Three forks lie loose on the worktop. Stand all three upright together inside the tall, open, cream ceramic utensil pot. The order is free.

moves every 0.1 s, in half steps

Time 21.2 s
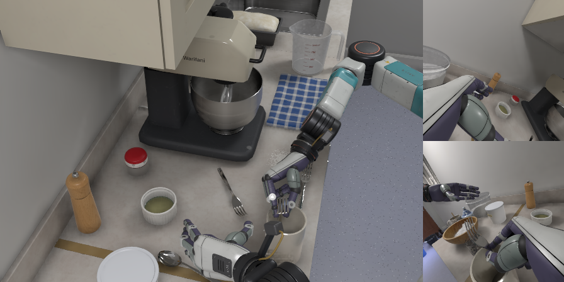C542 R541716429503556417400500496000t516542622i516564622m507533571r492529565l482531557e608695539 L505689398505543590600497496093t515510622i521397619m504395623r487394619l472398598e563737322

Rt500490500i500510500m500501503r500500503l500500502
Rt500487500i500510500m500499507r500501507l500500508
Rt499488500m500501507r500501505l500500506
Rt499492500i499502500m499502510l500501508
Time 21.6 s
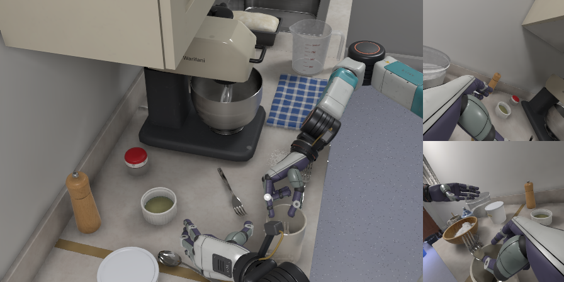C542 R541716429503556417400500496010t515529622i516574623m507533578r492530571l482531563e608695539 L505689398505543590600497496093t515510622i521397619m504395623r487394619l472398598e563737322

Rr500501503
Ri500498500m500502507l500502504
Rm500501503r500501503l501501502
Ri500497500m500501503r500501503l501501502
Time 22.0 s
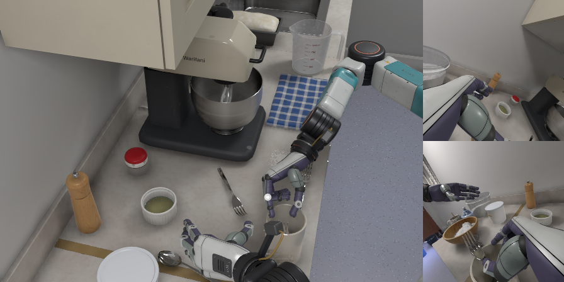C542 R541716429503556417400500496013t515527622i515573623m506536585r492531574l481532567e608695539 L505689398505543590600497496093t515510622i521397619m504395623r487394619l472398598e563737322

Ri500497500
Ri500497500r499500502l500501502
Rr499500502
hold
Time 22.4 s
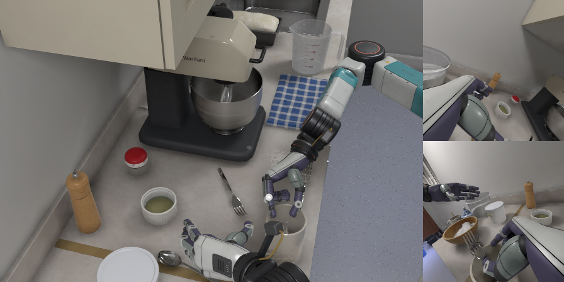C542 R541716429503556417400500496011t515527622i516570623m506536587r491531577l481533569e608695539 L505689398505543590600497496093t515510622i521397619m504395623r487394619l472398598e563737322

Rr500500501l501500501
R500498500
R501494506
R502488512
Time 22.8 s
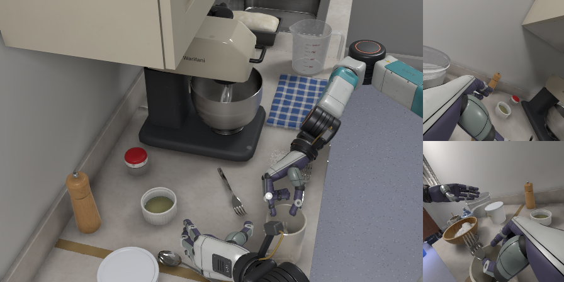C542 R541715430503556417400500496011t515526622i516569623m506536587r491531578l482532570e608694540 L505689398505543590600497496093t515510622i521397619m504395623r487394619l472398598e563737322

R501474522
R500458530l500500501
R501440534504500501500
R505428536506502501500e528446510
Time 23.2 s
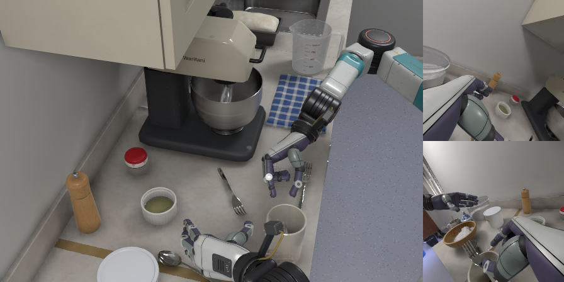C542 R541705436503557418400499496011t515526622i516569623m506536587r491531579l481532571e613688542 L505689398505543590600497496093t515510622i521397619m504395623r487394619l472398598e563737322

R514432545510502499500e538448513
R526446555514504500500e553458519
R536470572516504500500
R543494581518504500500
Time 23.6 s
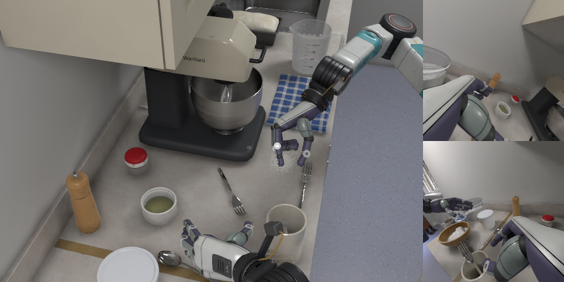C542 R546696448501564423400500499011t515526622i516569623m506536587r491531579l481532571e625679546 L505690398505543590600497496093t515510622i521397619m504395623r487394619l472398598e563737322

R543518579520504499500
R540540571518504500500
R534564560516504498500
R530580555516504498500
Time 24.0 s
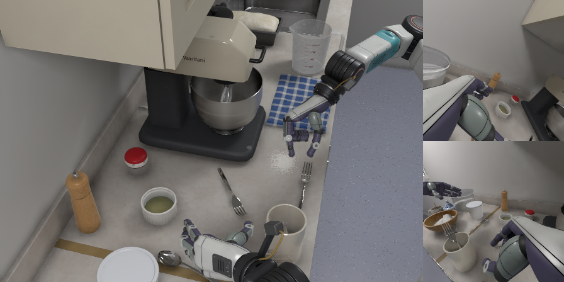C542 R555707466498575434400501503011t515526622i516569623m506536587r491531579l481532571e641683550 L505689398505543590600497496093t515510622i521397619m504395623r487394619l472398598e563736322

R527588551514504500500
R526592547514504500500
R524590543512504500500e551518501
R521584539512502500500
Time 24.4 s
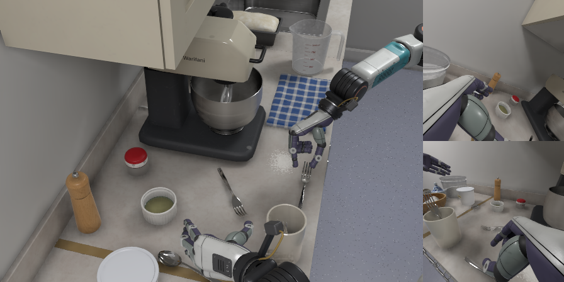C542 R561727476496581441400500506011t515526622i516569623m506536587r491531579l481532571e654689551 L505689398505543590600497496093t515510622i521397619m504395623r487394619l472398598e563736322

R518572532510502499500
R513560524508502499500
R508540515
R505524507
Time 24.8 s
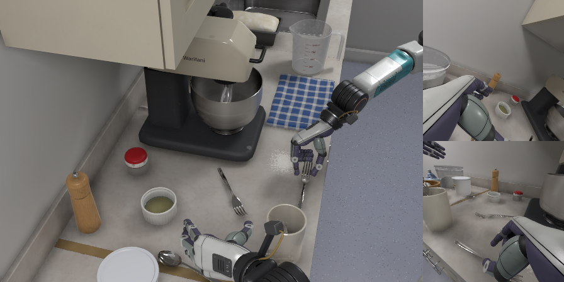C542 R563739481496583445400500507011t515526622i516569623m506536587r491531579l481532571e659692550 L505689398505543590600497496093t515510622i521397619m504395623r487394619l472398598e563736322

R503510504
R500502502502500500500
hold
hold
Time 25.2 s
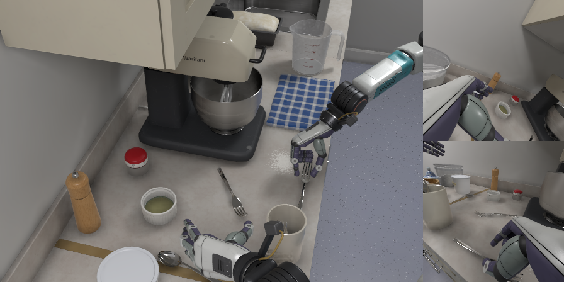C542 R564740481496584446400500507011t515526622i516569623m506536587r491531579l481532571e659692550 L505689398505543590600497496093t515510622i521397619m504395623r487394619l472398598e563736322

R502506498t500501500i499502500
R501516494i499499500
R499526492
R499528492i500498500
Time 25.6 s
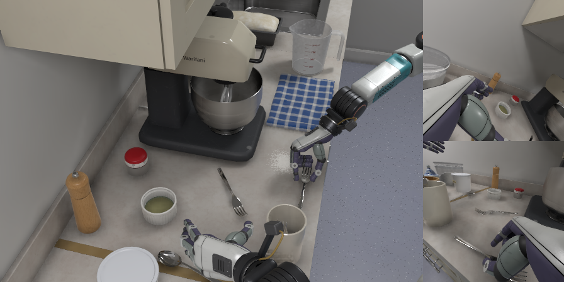C542 R563744480496584446400500507010t515527622i515569623m506536587r491531579l481532571e658693550 L505689398505543590600497496093t515510622i521397619m504395623r487394619l472398598e563736322

R501526494t500501500i500501500
R501520494t501507498i501495499m500500498r500500498l501500499
Rt500500501i500499500m500501500r500500499l501500500
R500502500t500502500i500498500m500500499
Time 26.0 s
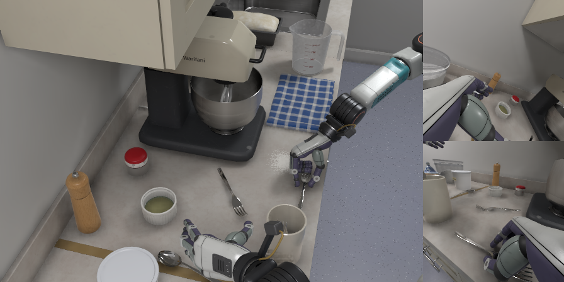C542 R563748479496584446400500507007t515530621i515566622m506537586r491531578l482532570e656695551 L505689398505543590600497496093t515510622i521397619m504395623r487394619l472398598e563736322

R500500500t500508498i501493499m500499497r500499496l501500498
Rt500498500i500503500m500500501r500499500l500500501
Rt500497501i500502501r500500501
Rt499499502i499503501
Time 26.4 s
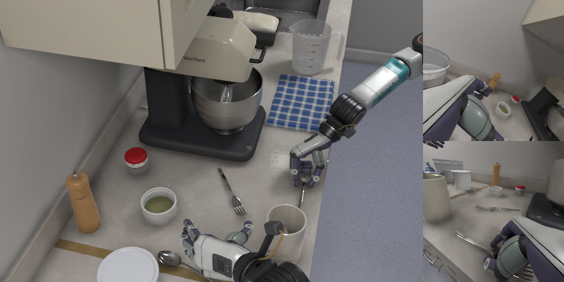C542 R563748479496584446400500507006t515531621i515567623m506536586r491531578l482532570e656695551 L505689398505543590600497496093t515510622i521397619m504395623r487394619l472398598e563736322

Rt500503501
Rt500505500i500496499
Rt500506500i501495500r500500499
Ri501497500
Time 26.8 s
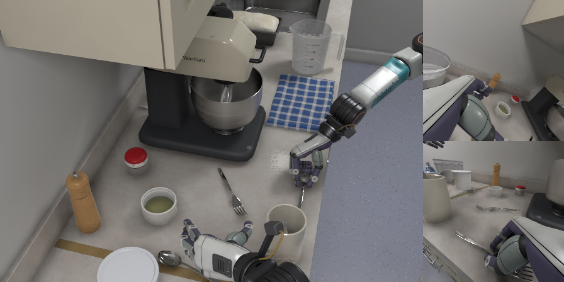C542 R563748479496584446400500507000t515536622i516563622m506536587r491531578l482532571e656695551 L505689398505543590600497496093t515510622i521397619m504395623r487394619l472398598e563736322

Rt500504500i500501500
Rt500504500i500499500
Rt500504500i500496499
Rt500505500
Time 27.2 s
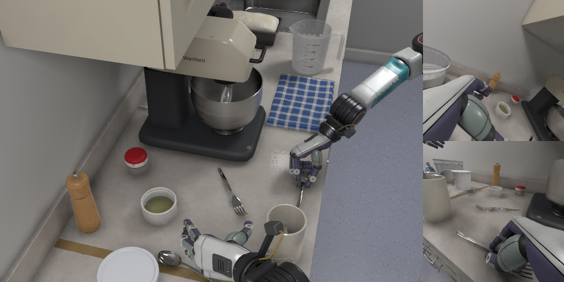C542 R563748479496584446400500507000t515539623i516561622m506537587r491531578l482532571e656695551 L505689398505543590600497496093t515510622i521397619m504395623r487394619l472398598e563736322

Rt500505499
Rt500506497i500498500m500499499l501500500
Rt501512494i501491498m500498496r500499496l501500497
Rt502517491i503484495l502499496
